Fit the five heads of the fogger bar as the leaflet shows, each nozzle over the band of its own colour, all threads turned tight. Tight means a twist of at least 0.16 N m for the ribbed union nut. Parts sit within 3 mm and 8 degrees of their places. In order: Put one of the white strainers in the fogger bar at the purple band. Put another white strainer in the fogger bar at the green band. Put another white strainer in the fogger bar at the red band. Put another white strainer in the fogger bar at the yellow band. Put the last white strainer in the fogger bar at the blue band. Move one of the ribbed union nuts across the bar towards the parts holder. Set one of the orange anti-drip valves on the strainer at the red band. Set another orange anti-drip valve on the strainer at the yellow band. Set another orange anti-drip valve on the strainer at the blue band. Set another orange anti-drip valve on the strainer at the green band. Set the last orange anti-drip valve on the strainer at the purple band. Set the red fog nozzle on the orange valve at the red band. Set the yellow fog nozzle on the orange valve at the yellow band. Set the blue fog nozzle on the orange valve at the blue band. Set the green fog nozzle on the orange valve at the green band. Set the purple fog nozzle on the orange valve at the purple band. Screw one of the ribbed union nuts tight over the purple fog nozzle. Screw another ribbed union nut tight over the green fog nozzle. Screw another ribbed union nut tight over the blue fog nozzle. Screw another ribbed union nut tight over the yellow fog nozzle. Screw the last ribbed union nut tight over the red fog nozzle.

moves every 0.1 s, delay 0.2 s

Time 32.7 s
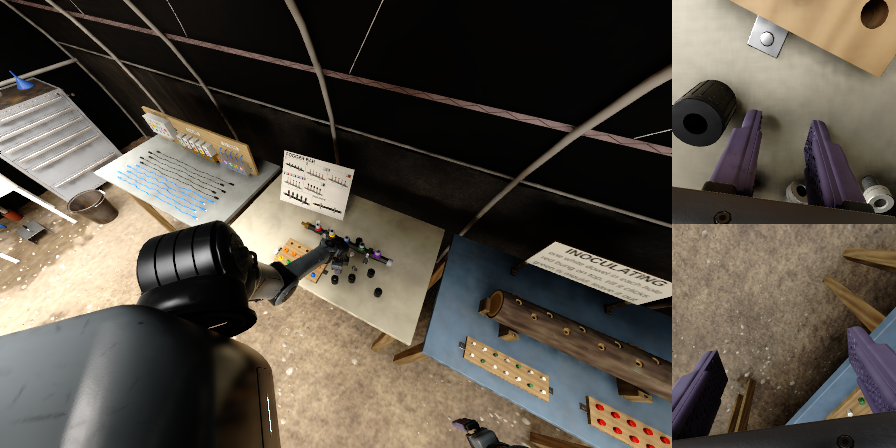C555 R587699212500600500472500596094e506650171 L505757361500600500522500597035e460649304 E573555

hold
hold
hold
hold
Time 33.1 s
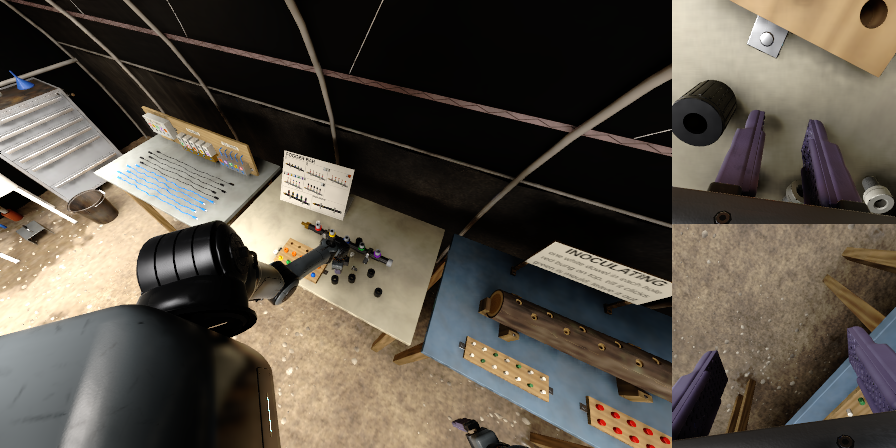C555 R587699212500600500472500596094e506650171 L505757361499600500523500597017e460649304 E573555

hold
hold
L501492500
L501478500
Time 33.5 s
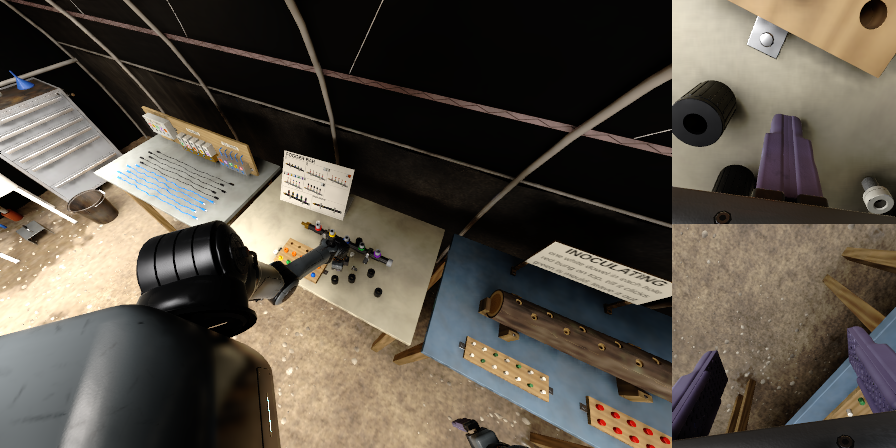C555 R587699212500600500472500596094e506650171 L505757361499600500523500597000e460649304 E573555

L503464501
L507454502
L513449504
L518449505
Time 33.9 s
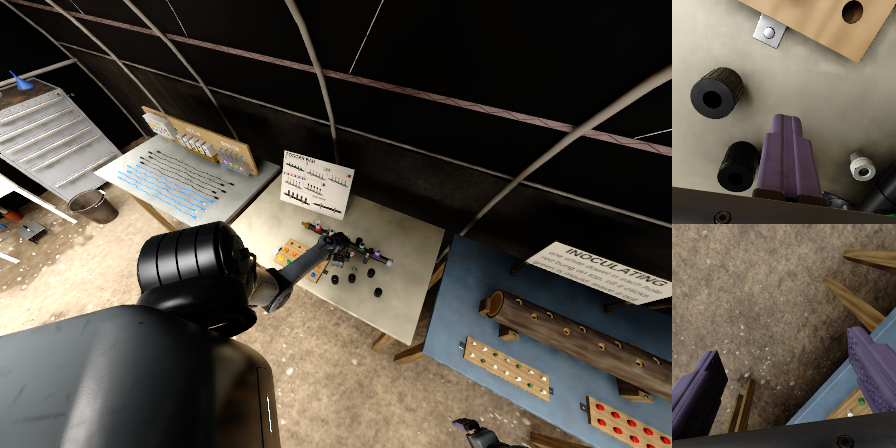C555 R587699212500600500472500596094e506650171 L506742362499600500522500597000e456651297 E573555

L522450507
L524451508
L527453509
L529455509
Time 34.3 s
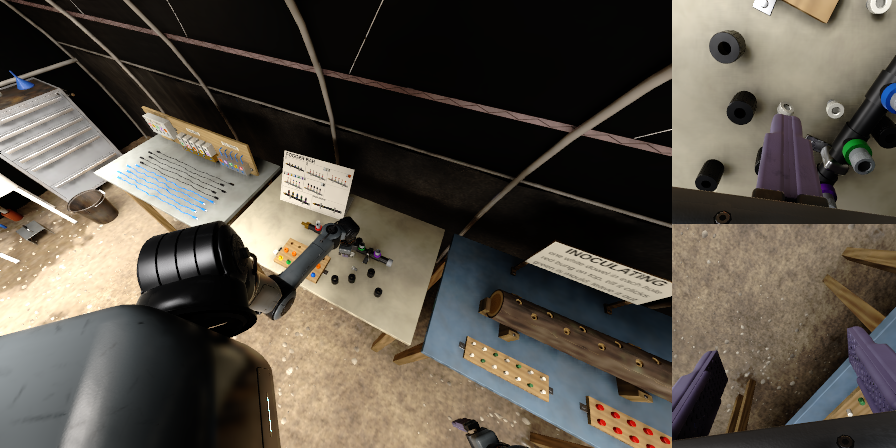C555 R587699212500600500472500596094e506650171 L515719365500600500522500597000e461651295 E573555

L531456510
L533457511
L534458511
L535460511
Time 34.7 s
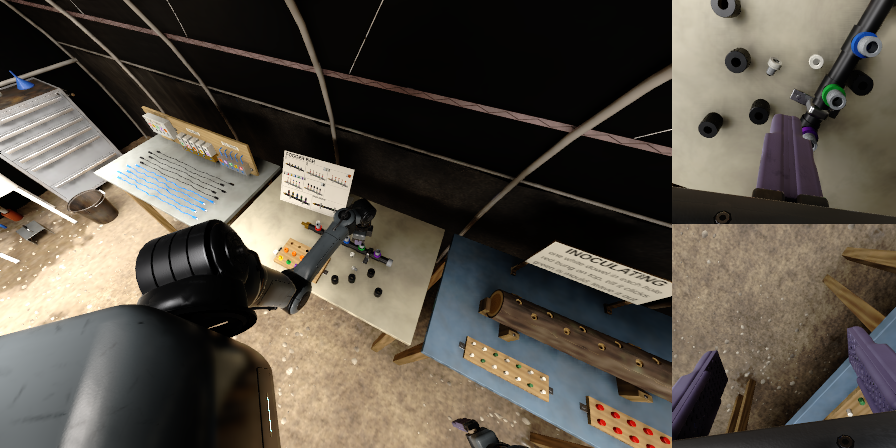C555 R587699212500600500472500596094e506650171 L529700369499600500522500597000e473648300 E573555

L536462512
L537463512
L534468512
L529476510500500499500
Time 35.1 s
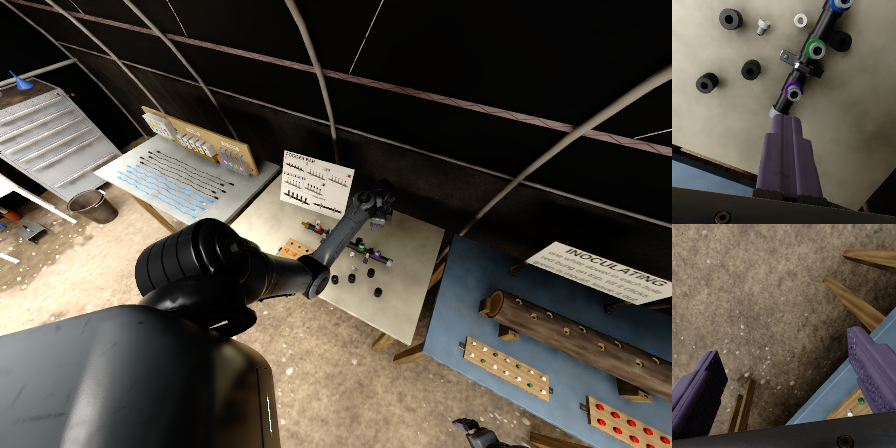C555 R587699212500600500472500596094e506650170 L545682374499600500523500597000e486641309 E573555

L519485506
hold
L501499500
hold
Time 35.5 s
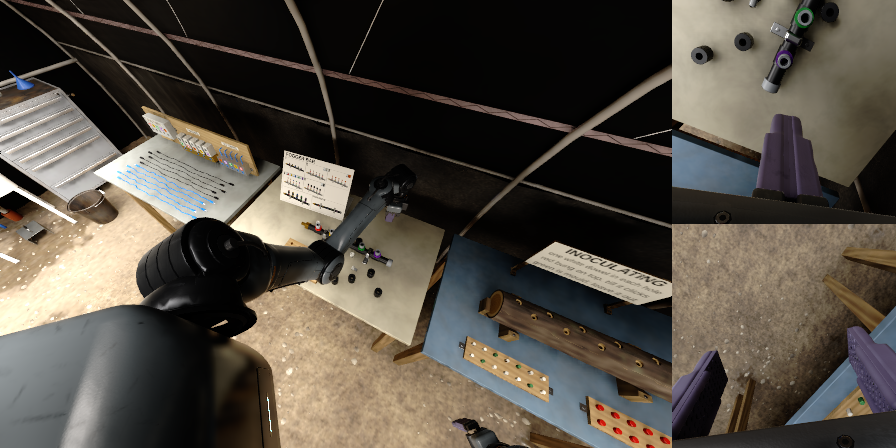C555 R587699212500600500472500596094e506650170 L553675377500600500522500597000e492636314 E573555

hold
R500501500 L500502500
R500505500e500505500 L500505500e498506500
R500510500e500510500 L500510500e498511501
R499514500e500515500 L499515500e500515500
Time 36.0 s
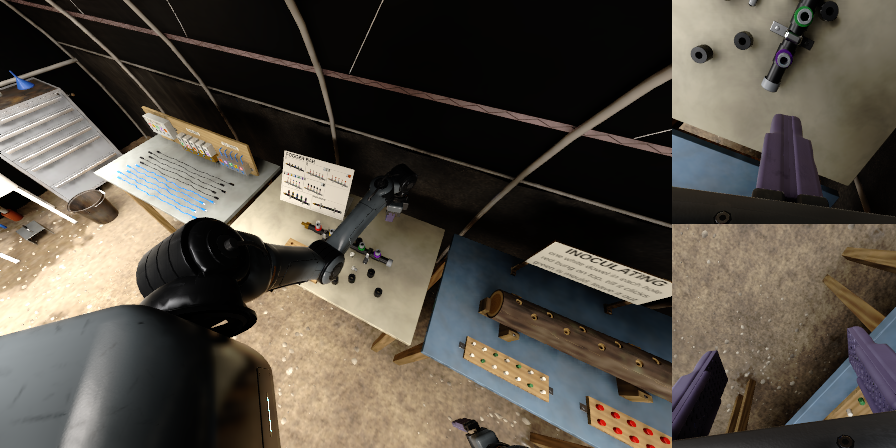C555 R587699212500600500472500596094e506651170 L553675377500600500523500597000e492637314 E573555

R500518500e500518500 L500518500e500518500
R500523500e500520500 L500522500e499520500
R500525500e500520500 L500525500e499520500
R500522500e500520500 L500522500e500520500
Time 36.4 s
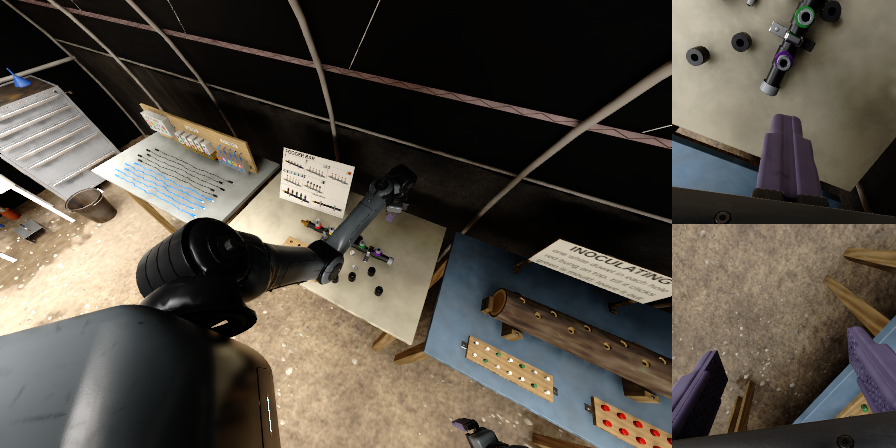C555 R587702215500600500472500596094e507654174 L554678381500600500523500597000e492640317 E573555

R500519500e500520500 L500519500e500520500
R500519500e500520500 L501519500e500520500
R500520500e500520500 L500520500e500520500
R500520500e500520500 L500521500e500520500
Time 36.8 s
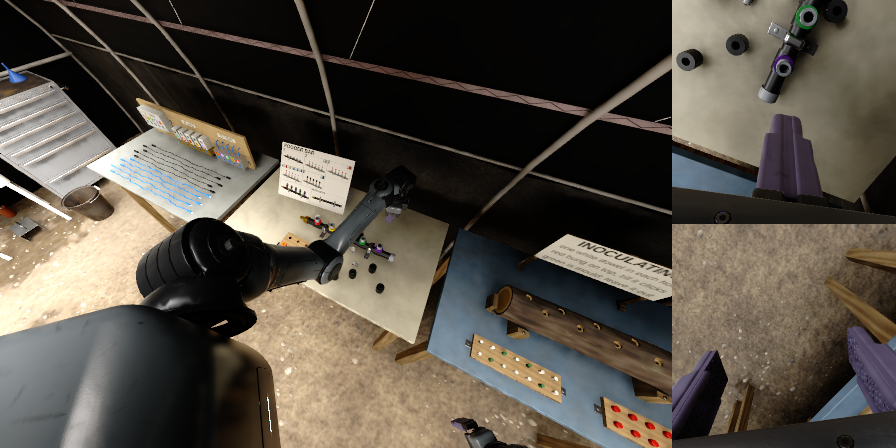C555 R585705215500600500471500596094e505656173 L551681380500600500522500598000e489642316 E573555

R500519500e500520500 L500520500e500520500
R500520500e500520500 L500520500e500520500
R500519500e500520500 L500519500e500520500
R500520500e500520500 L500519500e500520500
